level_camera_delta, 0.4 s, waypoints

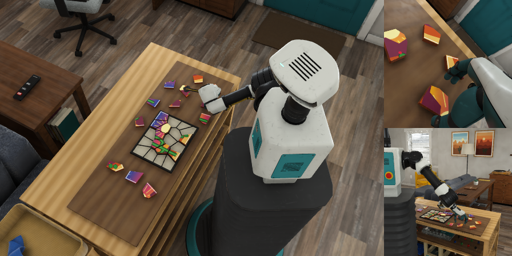R 103 1371 1044, 1 100 2, 24 -2 97, 68, tips 15 5 125, 24 88 126, 7 88 125, -10 40 66, -21 39 59. Base. Camera 1428, 1 84 54, 100 -2 0

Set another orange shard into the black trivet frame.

R499520500500499500486t499506500i500491500m500491500r500500499l500500499 B500499500
